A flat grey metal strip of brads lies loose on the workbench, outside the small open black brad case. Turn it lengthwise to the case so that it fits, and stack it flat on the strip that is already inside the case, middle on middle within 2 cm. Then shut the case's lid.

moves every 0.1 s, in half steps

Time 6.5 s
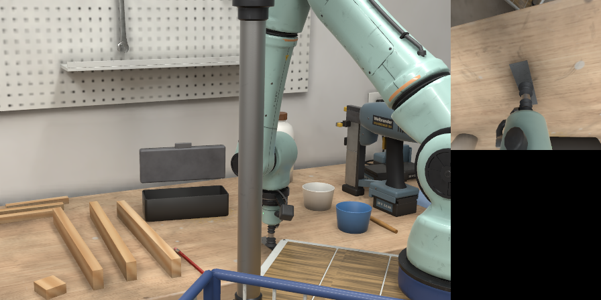C514 R520626541501600501411501454000e530488508

R496428504506470497500
R488422511507468496500
R476424519507466496500
R462436529507466496500
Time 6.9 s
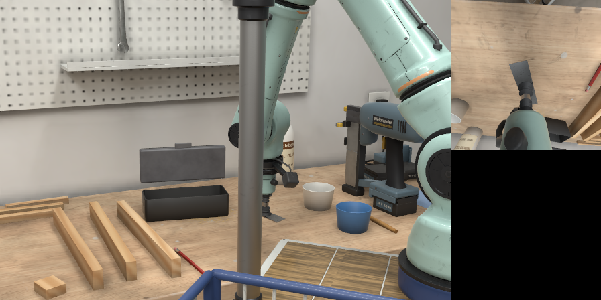C514 R516608544502600507427507432000e536478499

R450450540507466496500
R441468545507466496500
R437482549507466496500
R435492551509464498500
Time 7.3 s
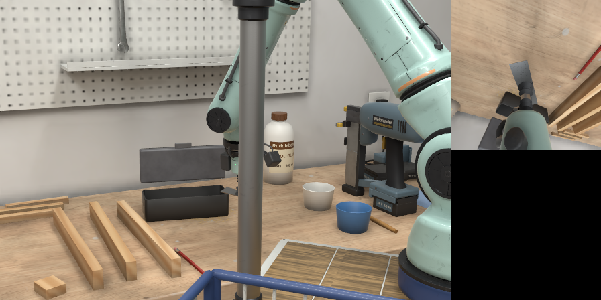C514 R503602555503599513448513416000e536478500

R434498552509464498500
R432500550509466498500
R435498551509466498500
R435498551509466498500
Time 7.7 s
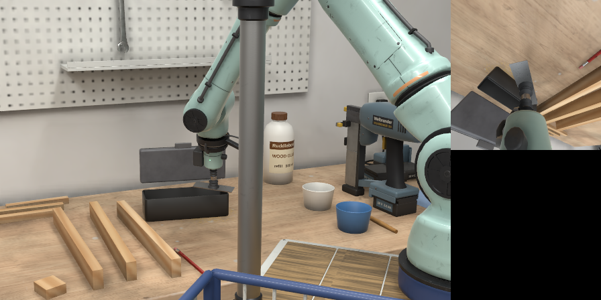C514 R488602566501598519473519406000e532485506

R437500552507466496500
R437502552507466496500
R437504552509466498500
R439512555509464498500
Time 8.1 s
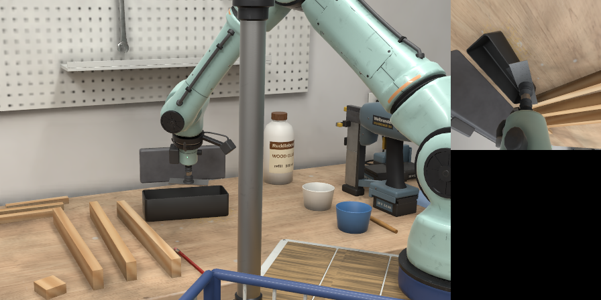C514 R475603576498597524495524403000e528494513

R446520557509464498500
R455526552507470499500
R467526541507476499500
R480520526504482499500
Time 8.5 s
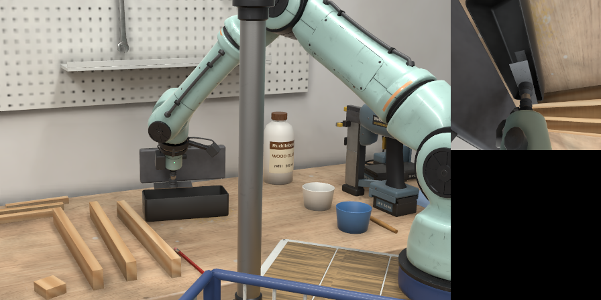C514 R465609589494596528520529406000e525505521

R492508510
hold
hold
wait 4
R498516504
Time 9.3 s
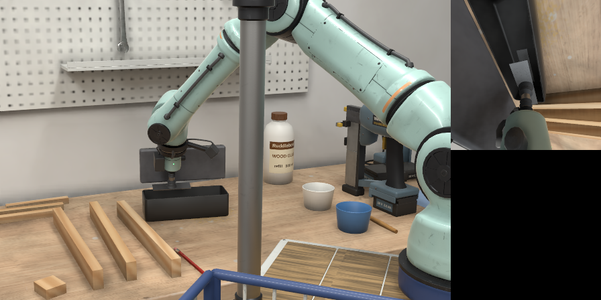C514 R464609589493596528522529407000e525507522

R495532510
R495542513
R497546511
R497544511
